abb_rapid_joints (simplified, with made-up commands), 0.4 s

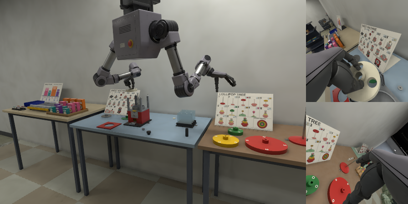R joints 5 12 122 146 92 -150, 480 -353 354, 5 -39 -92, 70 -64 31, 96, tips 15 -12 123, 26 105 124, 5 106 125, -16 106 122, -40 102 103. L joints -30 26 137 -17 -108 113, 251 447 329, 22 4 -97, 18 -98 0, 14, tips 14 -28 124, 22 -69 126, 5 -45 63, -12 -43 55, -28 -40 51. Torso joints 694. Base. Camera -741 -953 524, 66 73 -20, 74 -67 -4
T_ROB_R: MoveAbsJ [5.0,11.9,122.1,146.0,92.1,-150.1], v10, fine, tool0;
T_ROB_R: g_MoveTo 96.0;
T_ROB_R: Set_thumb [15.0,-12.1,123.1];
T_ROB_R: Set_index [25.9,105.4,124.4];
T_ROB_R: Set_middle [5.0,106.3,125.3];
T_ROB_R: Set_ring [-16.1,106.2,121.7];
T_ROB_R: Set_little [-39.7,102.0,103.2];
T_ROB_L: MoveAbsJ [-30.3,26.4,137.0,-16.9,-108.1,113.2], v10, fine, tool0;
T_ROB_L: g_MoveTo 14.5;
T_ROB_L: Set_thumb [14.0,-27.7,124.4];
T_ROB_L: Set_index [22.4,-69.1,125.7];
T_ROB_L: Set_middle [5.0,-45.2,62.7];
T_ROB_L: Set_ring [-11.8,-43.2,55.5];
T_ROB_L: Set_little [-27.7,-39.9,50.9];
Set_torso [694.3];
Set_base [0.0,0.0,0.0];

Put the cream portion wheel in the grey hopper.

T_ROB_R: MoveAbsJ [5.1,11.9,122.0,146.0,92.1,-150.1], v10, fine, tool0;
T_ROB_R: Set_thumb [15.0,-12.0,123.1];
T_ROB_L: MoveAbsJ [-21.4,2.0,134.8,-37.5,-102.5,88.5], v300, fine, tool0;
T_ROB_L: g_MoveTo 0.4;
T_ROB_L: Set_thumb [19.8,-48.7,118.4];
T_ROB_L: Set_index [20.5,-48.3,118.9];
T_ROB_L: Set_middle [5.0,-45.2,62.6];
T_ROB_L: Set_ring [-11.6,-43.2,55.5];
T_ROB_L: Set_little [-27.6,-40.7,51.0];
Set_base [0.0,-0.2,0.0];
